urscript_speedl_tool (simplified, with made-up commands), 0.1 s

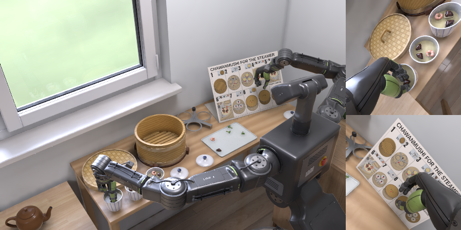R 402 1070 1656, 0 100 -1, -63 1 78, 21, tips 16 29 125, 23 65 125, 6 65 125, -10 40 66, -22 39 59. L -305 1191 1043, 6 94 -33, 22 -33 -92, 11, tips 15 -32 125, 24 -57 125, 7 -59 126, -10 -41 63, -21 -39 57. Base. Camera 1263, -3 60 80, 100 5 0

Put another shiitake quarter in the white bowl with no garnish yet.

right: speedl(in_tool([0.000, 0.000, 0.000, 0.00, 0.00, 0.00]), a=5)
right: rq_move(197)
right: set_thumb([0.000, 0.000, 0.000])
right: set_index([0.000, 0.000, 0.000])
right: set_middle([0.000, 0.000, 0.000])
right: set_ring([0.000, 0.000, 0.000])
right: set_little([0.000, 0.000, 0.000])
left: speedl(in_tool([-0.001, 0.031, -0.087, 0.00, 0.00, 0.00]), a=5)
left: rq_move(220)
left: set_thumb([0.000, 0.000, 0.000])
left: set_index([0.000, 0.000, 0.000])
left: set_middle([0.000, 0.000, 0.000])
left: set_ring([0.000, 0.000, 0.000])
left: set_little([0.000, 0.000, 0.000])
set_base([0.000, 0.000, 0.00])
